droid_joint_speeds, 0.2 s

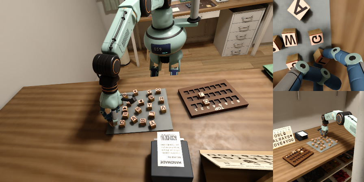R joints 3 67 38 -4 53 21, 748 -62 867, 26 -8 -96, 89 -36 27, 26, tips 0 28 103, 16 9 146, -15 8 146. Torso joints 289. Camera 1024 230 1356, -64 -35 -68, -32 93 -17

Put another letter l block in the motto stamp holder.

[-0.17, -0.54, 0.77, 0.02, -0.19, -0.19, 0.92, 0.000, 0.000, 0.000, 0.000, 0.000, 0.000, 0.000, 0.000, 0.000, 0.000]
